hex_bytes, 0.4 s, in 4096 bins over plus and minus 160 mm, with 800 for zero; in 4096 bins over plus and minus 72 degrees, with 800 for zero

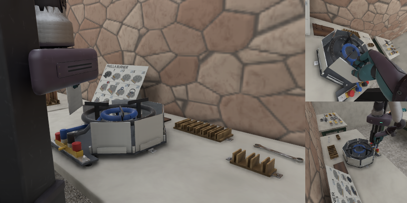R -320 141 973, 8 100 -1, 100 -8 -4, 0, tips 15 40 124, 24 54 125, 6 53 126, -10 42 56, -22 42 51. Base. Camera 1189, 0 22 98, 100 2 0

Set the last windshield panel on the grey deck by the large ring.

8077CAA5F800800800FFF800800800800800800800800800800800800800800800800800800
